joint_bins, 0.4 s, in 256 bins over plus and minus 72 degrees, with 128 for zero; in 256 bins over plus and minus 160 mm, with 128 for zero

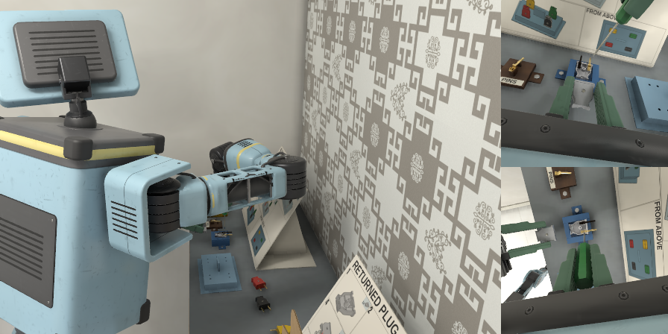R joints 100 28 -96 99 -102 70 -148, 499 -65 146, 22 18 -96, 67 -74 2, 18. L joints 18 11 -25 109 -139 47 -29, 475 22 62, 59 -71 -38, -77 -64 0, 29. Torso joints 500. Base. Camera -632 -897 812, 79 51 -35, 55 -84 1

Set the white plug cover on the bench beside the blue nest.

128 128 128 128 128 128 128 0 126 129 126 120 133 119 121 1 128 128 128 128
